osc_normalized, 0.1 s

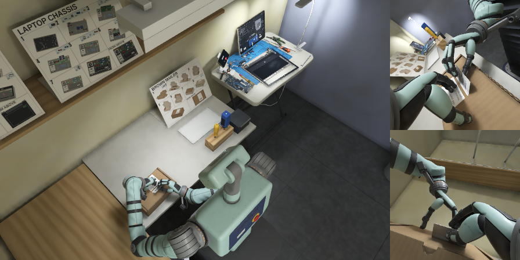R 425 79 97, 70 60 -40, 56 -11 82, 9, tips 11 28 104, 17 49 105, 4 50 104. L 461 120 83, 0 8 -100, -13 99 7, 58, tips 13 -4 104, 17 -76 105, 3 -73 105. Base. Camera -202 456 1597, 41 -42 -81, -71 -71 1

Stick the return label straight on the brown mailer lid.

[-0.030, -0.004, 0.006, 0.000, 0.000, 0.000, 0.57, 0.001, -0.006, 0.000, 0.000, 0.007, 0.006, -0.006, 0.007, 0.006, 0.000, 0.000, 0.000, 0.000, 0.000, 0.000, -0.53, 0.000, 0.000, 0.000, 0.000, 0.000, 0.000, 0.005, -0.007, 0.000, 0.000, 0.000, 0.000]
